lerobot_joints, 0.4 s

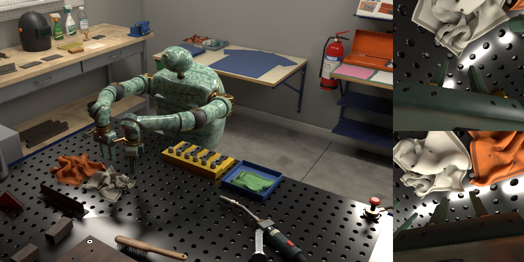R joints 120 -4 -102 35 -100 106 -169, 674 -8 82, 2 14 -99, -11 -98 -15, 46. L joints 117 13 -92 47 140 -119 20, 679 139 85, -2 -4 -100, -82 -57 4, 44. Torso joints 172. Base. Camera 1737 1163 1026, -74 -49 -47, -56 83 1
{"right_j1.pos": 120.1, "right_j2.pos": -3.6, "right_j3.pos": -102.1, "right_j4.pos": 35.3, "right_j5.pos": -99.6, "right_j6.pos": 105.9, "right_j7.pos": -168.8, "right_grip.pos": 42, "left_j1.pos": 117.3, "left_j2.pos": 13.1, "left_j3.pos": -91.9, "left_j4.pos": 46.8, "left_j5.pos": 140.4, "left_j6.pos": -119.4, "left_j7.pos": 19.8, "left_grip.pos": 40, "t1.pos": 172.0, "forward.pos": 0.0, "left.pos": 0.0, "turn_left.pos": 0.0}

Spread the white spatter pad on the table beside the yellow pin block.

{"right_j1.pos": 118.4, "right_j2.pos": -6.7, "right_j3.pos": -102.9, "right_j4.pos": 30.5, "right_j5.pos": -100.0, "right_j6.pos": 105.7, "right_j7.pos": -169.2, "right_grip.pos": 42, "left_j1.pos": 115.4, "left_j2.pos": 12.3, "left_j3.pos": -88.6, "left_j4.pos": 46.2, "left_j5.pos": 136.4, "left_j6.pos": -120.6, "left_j7.pos": 5.2, "left_grip.pos": 40, "t1.pos": 172.0, "forward.pos": 0.0, "left.pos": 0.0, "turn_left.pos": 0.0}
